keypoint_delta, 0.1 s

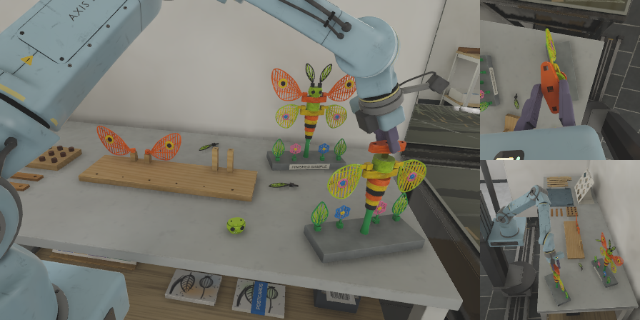R 290 223 527, 48 87 12, 23 1 -97, 27. Base. Camera 464, 2 45 89, 100 -4 0

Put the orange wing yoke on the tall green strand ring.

R500511500501500496499500504 B500500500
